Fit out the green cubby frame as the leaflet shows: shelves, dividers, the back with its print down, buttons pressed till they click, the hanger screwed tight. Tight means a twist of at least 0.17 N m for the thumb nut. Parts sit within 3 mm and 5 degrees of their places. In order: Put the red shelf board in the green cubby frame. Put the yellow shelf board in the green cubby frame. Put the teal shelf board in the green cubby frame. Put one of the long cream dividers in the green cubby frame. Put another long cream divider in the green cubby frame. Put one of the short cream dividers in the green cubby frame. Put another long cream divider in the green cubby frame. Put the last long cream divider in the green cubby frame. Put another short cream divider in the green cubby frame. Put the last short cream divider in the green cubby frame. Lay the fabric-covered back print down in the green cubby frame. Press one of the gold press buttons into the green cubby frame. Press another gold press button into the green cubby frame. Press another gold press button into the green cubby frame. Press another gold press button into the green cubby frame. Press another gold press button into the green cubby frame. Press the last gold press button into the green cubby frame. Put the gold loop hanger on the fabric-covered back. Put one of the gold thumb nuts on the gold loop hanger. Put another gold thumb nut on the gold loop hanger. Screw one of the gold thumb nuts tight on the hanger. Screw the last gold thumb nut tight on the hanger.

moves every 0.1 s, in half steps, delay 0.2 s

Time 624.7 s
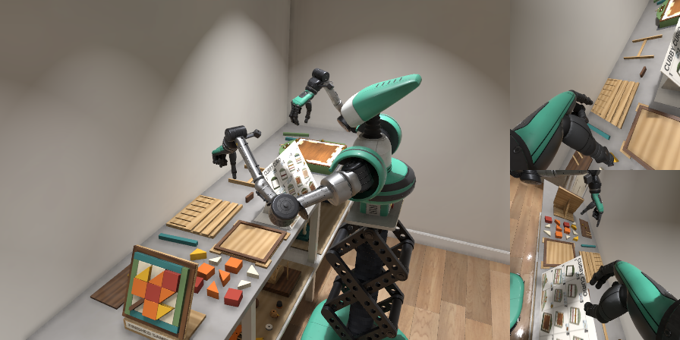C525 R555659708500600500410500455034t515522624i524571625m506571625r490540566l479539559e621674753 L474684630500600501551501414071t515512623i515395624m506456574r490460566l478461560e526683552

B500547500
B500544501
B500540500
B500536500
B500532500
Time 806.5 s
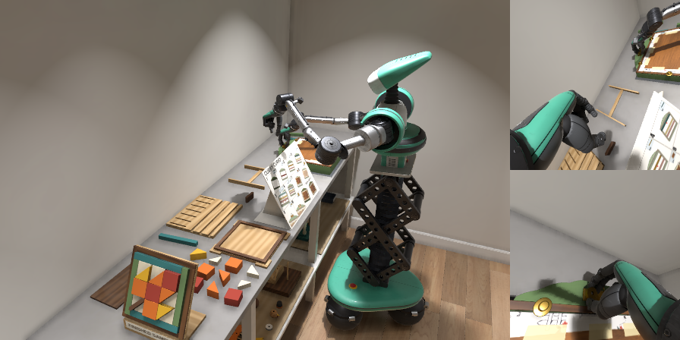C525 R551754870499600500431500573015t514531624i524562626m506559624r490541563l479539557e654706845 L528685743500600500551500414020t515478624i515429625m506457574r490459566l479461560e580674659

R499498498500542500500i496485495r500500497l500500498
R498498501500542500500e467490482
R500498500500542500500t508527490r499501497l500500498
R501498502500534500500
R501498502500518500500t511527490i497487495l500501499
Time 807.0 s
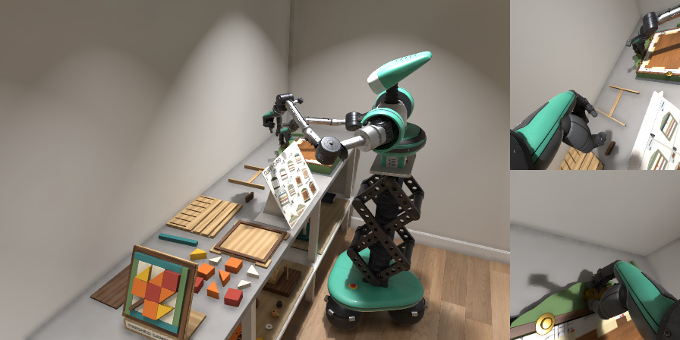C525 R551754870499600500455500589014t510531624i524560625m506560625r491541559l479540553e648706841 L527685743500600500551500414020t515478624i515429625m506457574r490459566l479461560e580674659

hold
Rt513527489m500488494r500501499l500501499
hold
R500498500499504498500
R500498500499518498500
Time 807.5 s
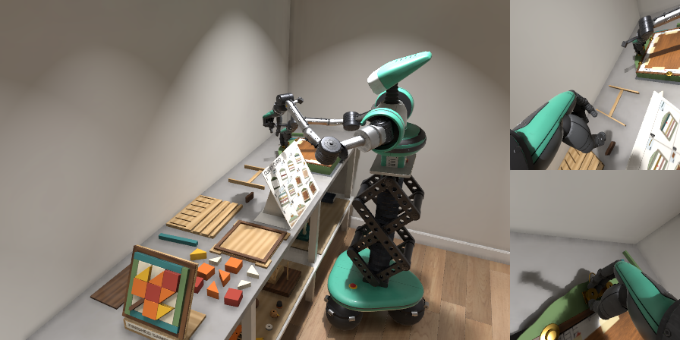C525 R551754870499600500469500595014t509531624i524560625m506560625r490542557l478541552e645705839 L527685743500600500551500414020t515478624i515429625m506457574r490459566l479461560e580674659

R500498500500530500500
R500498500500526500500t513528490r500501499l500501500
hold
hold
Rt514528489
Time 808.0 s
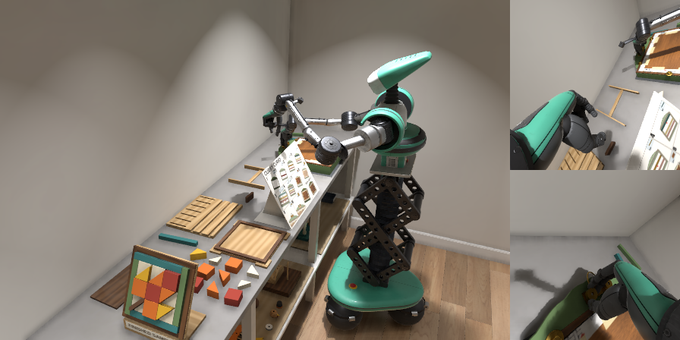C525 R551754870499600500483500599014t510531624i524560625m506560624r490542556l478541551e641703836 L527685743500600500551500414020t515478624i515429625m506457574r490459566l479461560e580674659

hold
R500498500500510500500t515529489i497486495
R500498500500526500500
R500498500500530500500
Rt516529488
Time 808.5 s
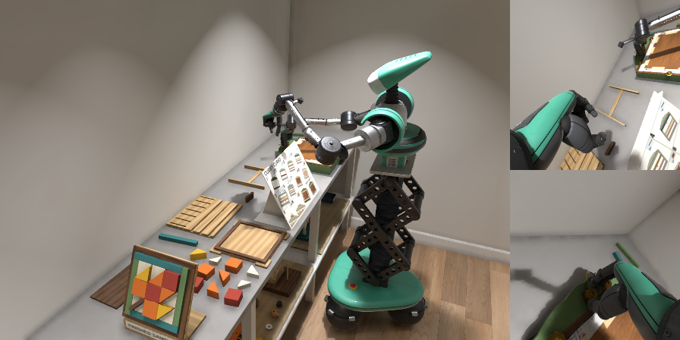C525 R551754870499600500488500599014t511531624i524560625m506560624r490543556l478542551e640703835 L528685743500600500551500414020t515478624i515429625m506457574r490459566l479461560e580674659

R498498501
hold
hold
R498498501500520500500t517529488i497485494m499490495
R498498501500534500500
R496498502502528499500
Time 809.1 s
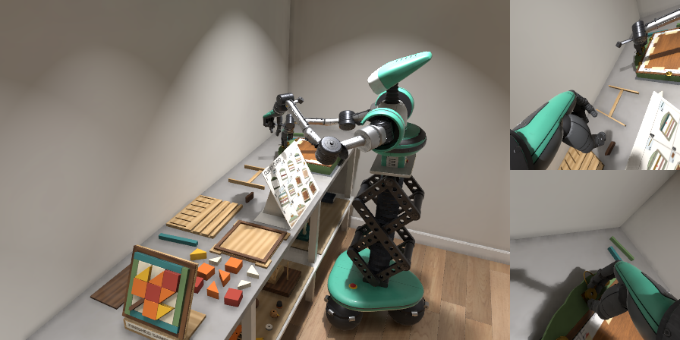C525 R551754870499600500499500600013t511531624i524560626m506559624r490543556l478542551e637701832 L528685743500600500551500414020t515478624i515429625m506457574r490459566l479461560e580674659

R496498502t518529488i495485493m500493497
hold
hold
R501500502500500500500
hold
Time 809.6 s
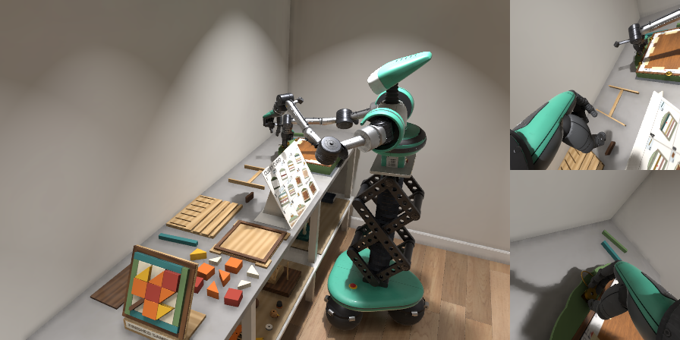C525 R551754870500600500513500599013t510531624i523561625m505557623r490543556l478542551e632697828 L528685743500600500551500414020t515478624i515429625m506457574r490459566l479461560e580674659

hold
R498500501
Rt511518495i498490497m500496499
Rt502503500i500498500m500499500
Rt500499500i500501500m500501500
Rt501499500i500502500m500501500
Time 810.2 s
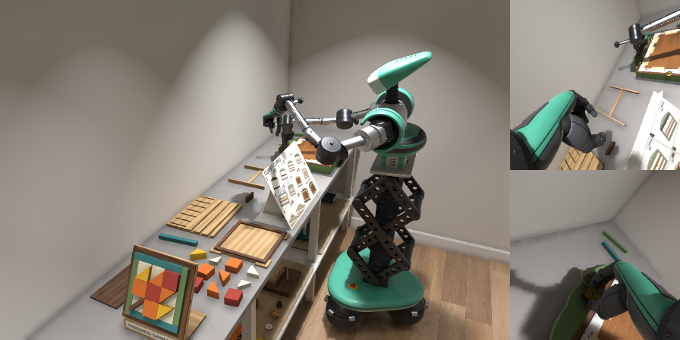C525 R551754870500600500513500599014t510531624i523561625m505557624r490543556l478542551e632698828 L528685743500600500551500414020t515478624i515429625m506457574r490459566l479461560e580674659

Rt501499500i500503500m500502500
Rt502498500i500503500m500503500
Rt503495500i500506500m500509501r500498502l500499502
Rt505495500m501511501r500499504l500499503
Rt505497500m501507501r500497505l501498505
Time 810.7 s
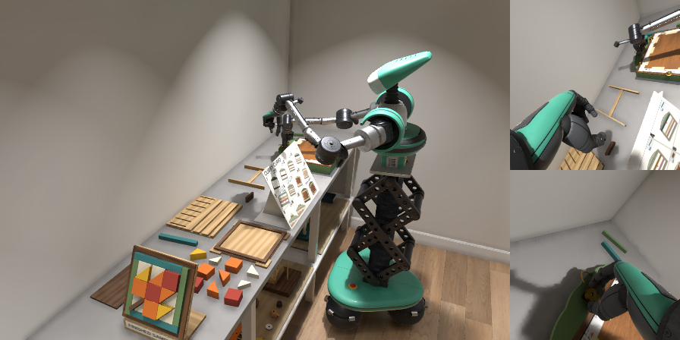C525 R551754870500600500513500599021t510527624i523565626m505560624r490543556l478542551e632697828 L528685743500600500551500414020t515478624i515429625m506457574r490459566l479461560e580674659

Rt503500500r500499506l501499503
Rr500500504l501498503
Rt500502500m500500501r500501503l501499503
Rt500501500r500500502
Rr500500502l500500502
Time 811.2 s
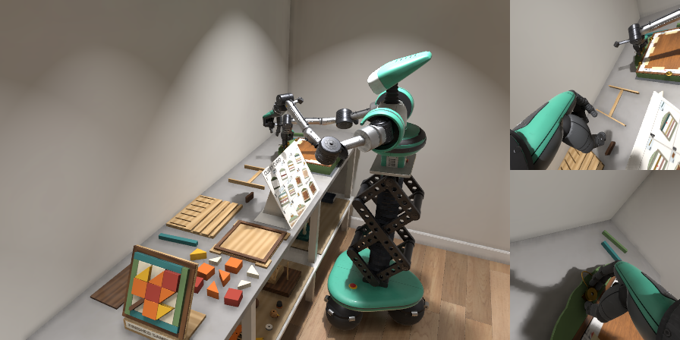C525 R551754870500600500513500599030t515524624i523569626m506569625r490541563l479539557e632697828 L527685743500600500551500414020t515478624i515429625m506457574r490459566l479461560e580674659

hold
Rm500501500r500500501
R500492500
R498482501498502501500
R502468499
R506462495500500500500t500498500i500501500m500501500
R514464491500486500500t500493500i500507500m500507500
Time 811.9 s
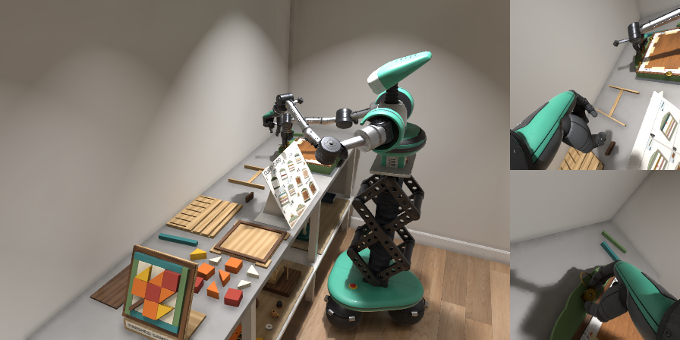C525 R551752870500600500514500599030t515525624i523569626m506569625r490540566l479539559e632697828 L527685743500600500551500414020t515478624i515429625m506457574r490459566l479461560e580674659

R522472485500472500500t500488500i500512500m500512500
R529480482500464500500t500487500i500513500m500513500
R532484478500462500500
R534486478499462498500
R533488476499462498500
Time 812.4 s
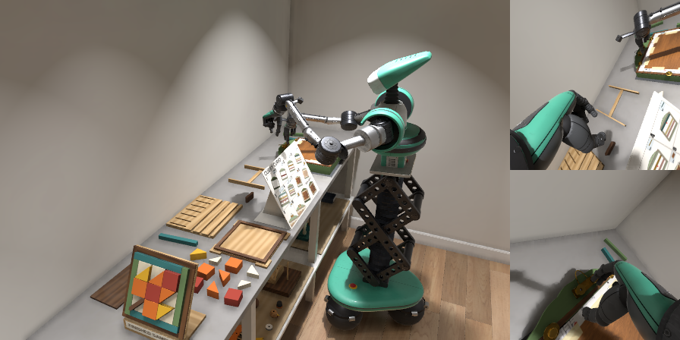C525 R555744867499600500495499600055t515512624i523582626m506582626r490540566l479539559e641703836 L527685743500600500551500414020t515478624i515429625m506457574r490459566l479461560e580674659

R533488476497462499500
R534488478498462501500
R534486478500464500500e556502534
R534486478500464500500
R533486476499462498500
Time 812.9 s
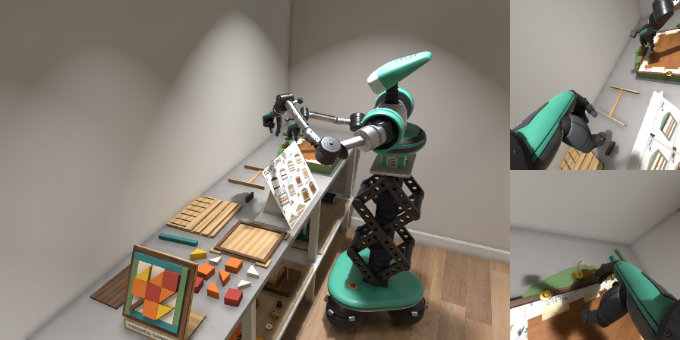C525 R564741861499600500463500593060t515509624i523584626m506584625r490540566l479539559e656709845 L527685743500600500551500414020t515478624i515429625m506457574r490459566l479461560e580674659

R532488478499462498500
R532488478499462498500
R532486478498464501500
R532486478498466501500
R530488479498468501500
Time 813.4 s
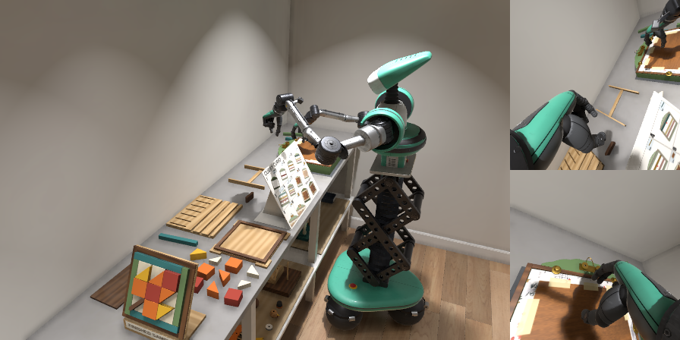C525 R572738855500600501434500575060t515509624i523584626m506584625r490540566l479539559e669708852 L527685743500600500551500414020t515478624i515429625m506457574r490459566l479461560e580674659

R524492484499474498500
R515494489499482498500
R506496495
R502498499498496501500
hold
